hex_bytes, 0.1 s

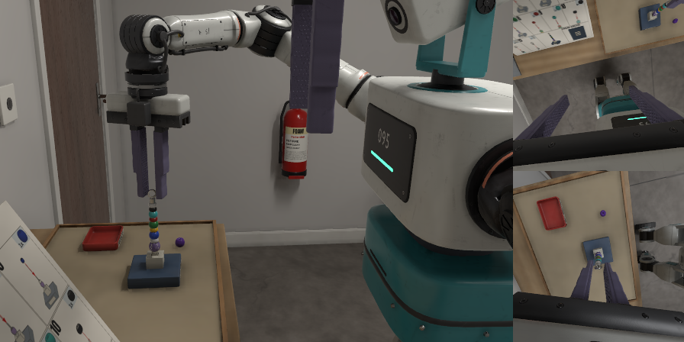R -175 275 770, 0 100 1, 97 0 -23, 23. L 58 83 505, 0 100 0, -5 0 100, 128. Base. Camera 453, 1 29 96, 100 -2 0

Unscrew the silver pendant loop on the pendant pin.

80280580481680BAAAD28800800800800800800000800800800
